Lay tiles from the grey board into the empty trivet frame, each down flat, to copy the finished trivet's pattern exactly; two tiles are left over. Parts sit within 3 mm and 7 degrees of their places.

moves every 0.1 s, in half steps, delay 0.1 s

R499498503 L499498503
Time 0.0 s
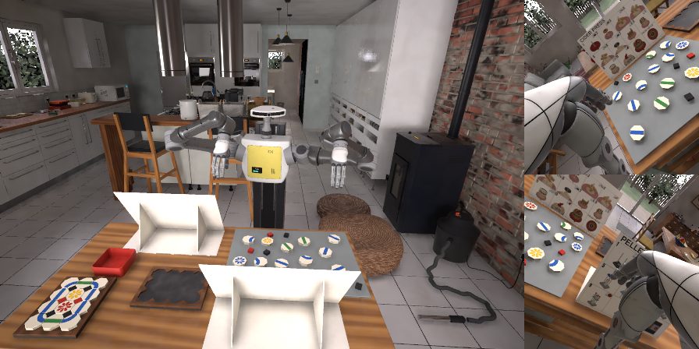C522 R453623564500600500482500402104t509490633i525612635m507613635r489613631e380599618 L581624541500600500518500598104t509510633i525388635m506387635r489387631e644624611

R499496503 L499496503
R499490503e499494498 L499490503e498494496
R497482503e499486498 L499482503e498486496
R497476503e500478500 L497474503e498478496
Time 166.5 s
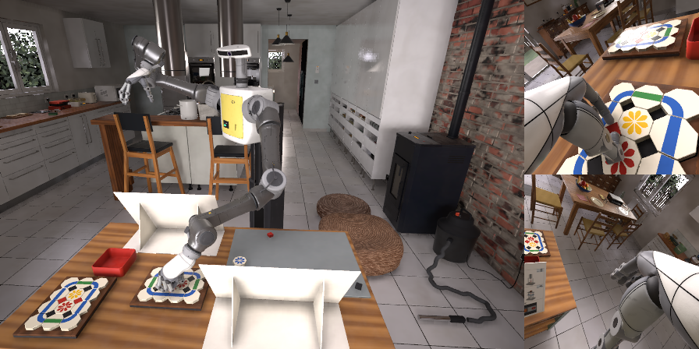C522 R355543582500600500420500439104t509490633i525612635m507613635r489613631e338519671 L421684438485598512570502572006t517465623i518434624m507452568r489454560e510615508

Lt500502500i500498500m500500501r500500501
Lt499504500i499496500m500501506r500502505
Lm500502508r500503507
Li500498500m500501508r500502507
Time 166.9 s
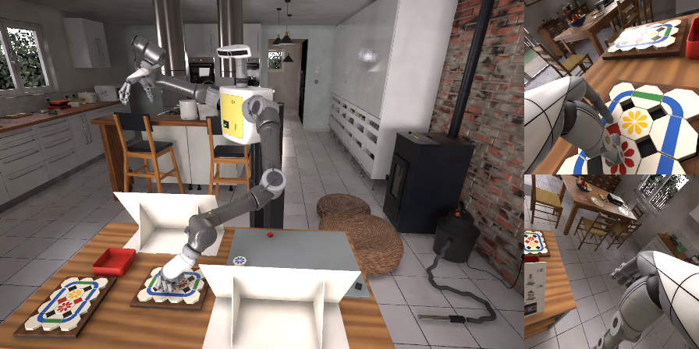C522 R355543582500600500420500439104t509490633i525612635m507613635r489613631e338519671 L421684438485598512570502572011t516469623i518430624m507453574r489456565e510615508

Lm500500506r500501506
hold
L509488505
L518472507500496500500r500500501
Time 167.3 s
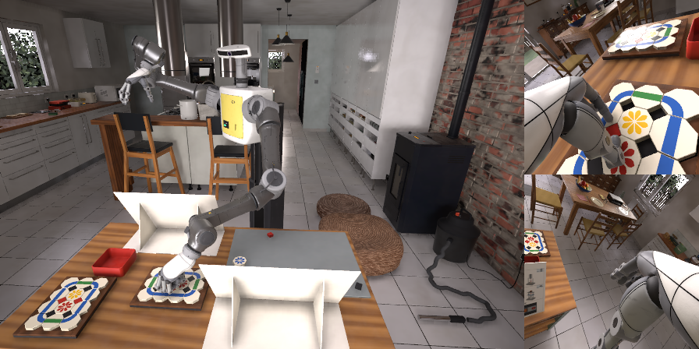C522 R355543582500600500420500439104t509490633i525612635m507613635r489613631e338519671 L421683439485598512570502572012t516469623i518429624m507453579r489457570e511614508

L541464515500486500500m500500501
L572470525500476500500
L593480538500470500500
L599490546500466500500
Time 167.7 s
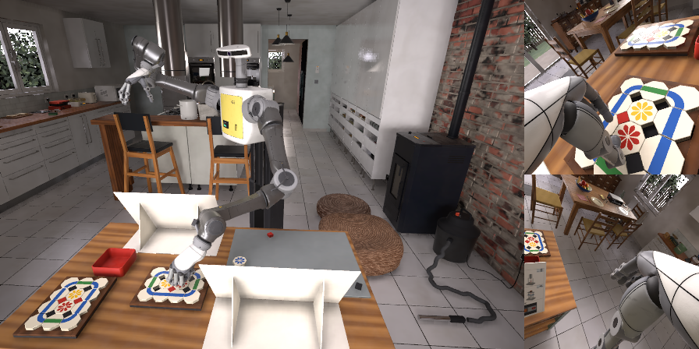C522 R355543582500600500420500439104t509490633i525612635m507613635r489613631e338519671 L435678443483598509558502582012t516469623i518429624m507453580r489457571e527617514

L599496551500466500500
L597500556500466500500
L594500561499464498500
L591500567499464498500
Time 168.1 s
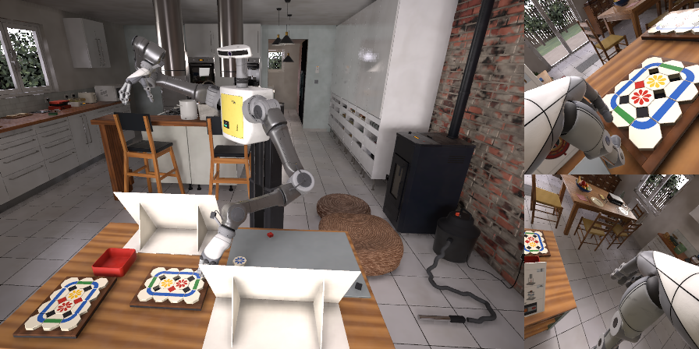C522 R355543582500600500420500439104t509490633i525612635m507613635r489613631e338519671 L455677454482598504535503594012t516469623i518429624m507453580r489457571e544624530

L587500573500464500500
L584500577500466500500e545522592
L579502581501466497500e539520594
L574502585501464497500e530520598
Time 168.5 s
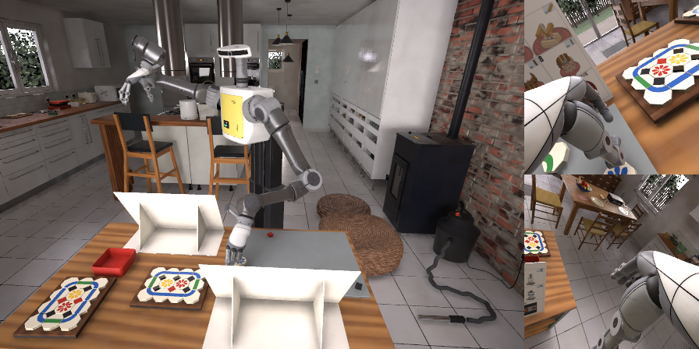C522 R355543582500600500420500439104t509490633i525612635m507613635r489613631e338519671 L474677469481598498510503599012t516469623i518429624m507453580r489457571e555629551

L572502589502464499500
L568500590500464500500
L563500595499464498500
L561502595501464497500e504508609
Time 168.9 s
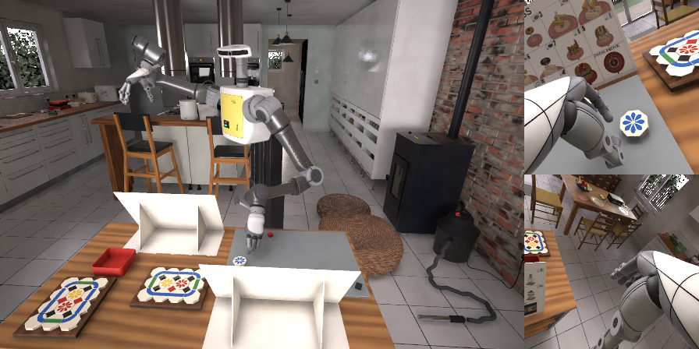C522 R355543582500600500420500439104t509490633i525612635m507613635r489613631e338519671 L488677487482598493483504598012t516469623i518429624m507453580r489457571e559632576

L559502599501466497500e502502608
L557502600502466499500e493498614
L552502599502464499500e487494615
L550504598501464497500e499480597
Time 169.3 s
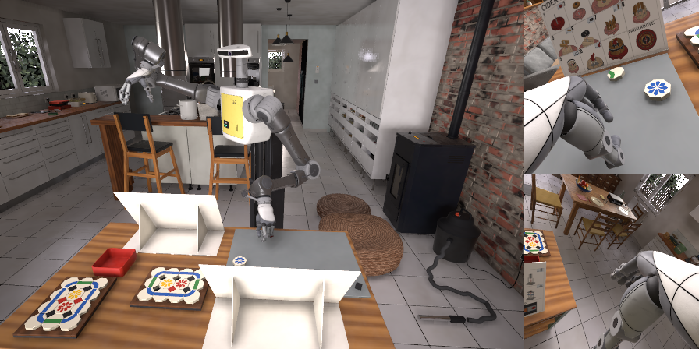C522 R355543582500600500420500439104t509490633i525612635m507613635r489613631e338519671 L501677508485598489458503591012t516469623i518429624m507453580r489457571e559631600

L545508592501468497500e522468565
L538512577502474499500e529466542
L530516559502480499500e523474527
L520520541502486499500e519482509
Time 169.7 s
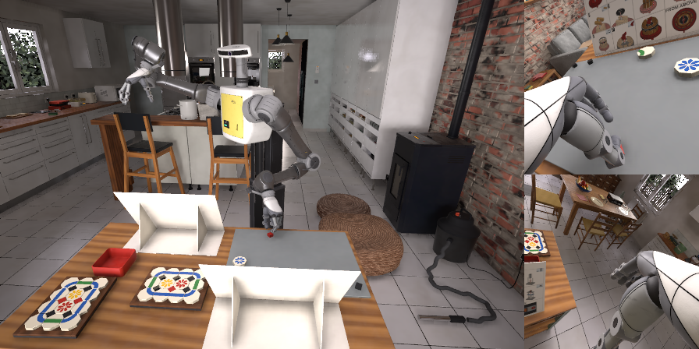C522 R355543582500600500420500439104t509490633i525612635m507613635r489613631e338519671 L509679524488598486441504581012t516469623i518429624m507453580r489457571e564624611

L510518524502492499500e517488495
Le510496493
hold
hold
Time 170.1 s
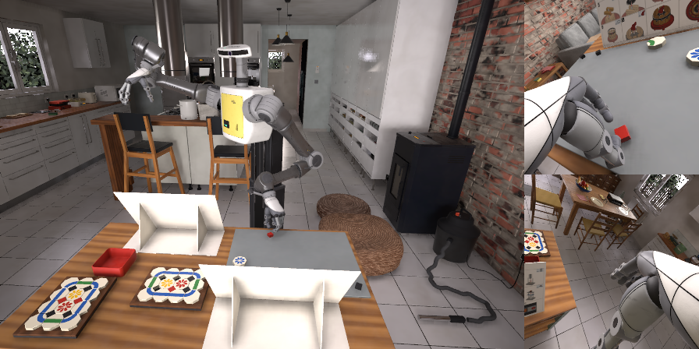C522 R355543582500600500420500439104t509490633i525612635m507613635r489613631e338520671 L510681527489598487438504579012t516469623i518429624m507453580r489457571e566623611

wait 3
L503500501
hold
L502500499
L502500499
hold
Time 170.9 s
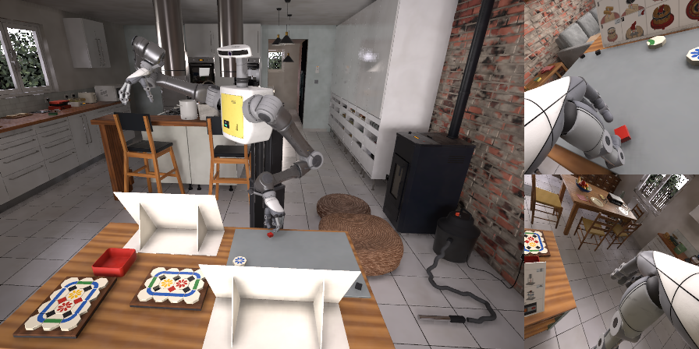C522 R355543582500600500420500439104t509490633i525612635m507613635r489613631e338519671 L510681526489599487438504579012t516469623i518429624m507453580r489457571e566623611

L501502502
L495510498
L490520493499500503500
L493520494
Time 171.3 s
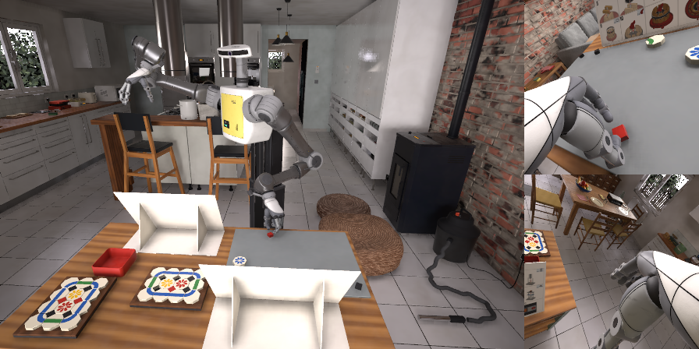C522 R355543582500600500420500439104t509490633i525612635m507613635r489613631e338519671 L509684526489598487438503579012t516469623i518429624m507453580r489457571e565624610

L497514499
L501506502
hold
hold
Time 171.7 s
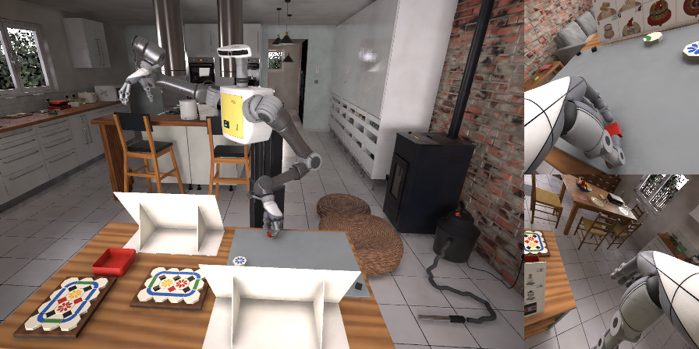C522 R355543582500600500420500439104t509490633i525612635m507613635r489613631e338519671 L509686525488598486438503579012t516469623i518429624m507453580r489457571e565625610

Lt501495500i500504500
Lt501494500i500505500
Lt501494500i500505500
Lt501494500i501506500
Lt500498499i500502499
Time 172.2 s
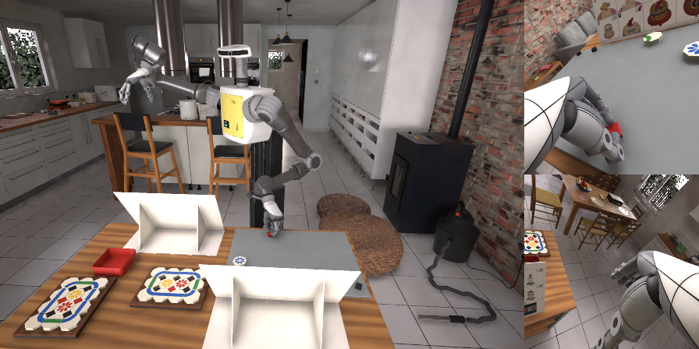C522 R355543582500600500420500439104t509490633i525612635m507613635r489613631e338519671 L509686525488598486438503579005t517464623i518434625m507453580r489457571e565625610

Lt501494497i501505497m500500499r500500499
Lt501491496i502509495m500500497r500500497
Lt501489496i502511495m500500496
L500490500t501489496r500500497
L500472500t501489496m500500497r500500497
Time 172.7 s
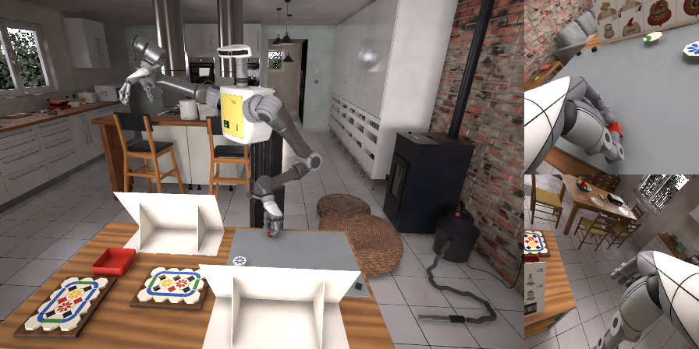C522 R355543582500600500420500439104t509490633i525612635m507613635r489613631e338519671 L509686525488598486438503579005t517464623i519433624m507453577r489457568e565625610

L491460484500508500500t501489496m500500497r500500497e508502474
L473458457500518500500e513508440
L460464433500526500500t501489496m500500497r500499497e510514413
L451478419498532501500e507514401
